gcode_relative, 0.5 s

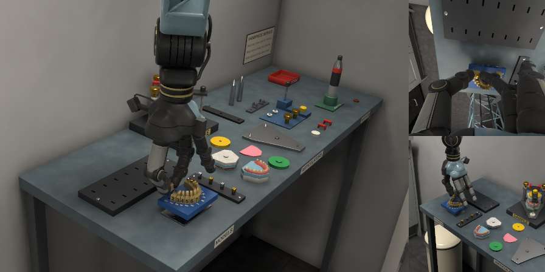R 504 360 71, 0 0 -100, 35 -94 0, 9, tips 0 -17 175, 30 103 174, 0 16 177, -30 103 173. Camera -159 841 589, 68 -57 -45, -60 -79 9

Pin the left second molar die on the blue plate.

G91 G1 X-1.9 Y-0.2 Z-2.8 A0.0 B0.0 C0.0 S0.0
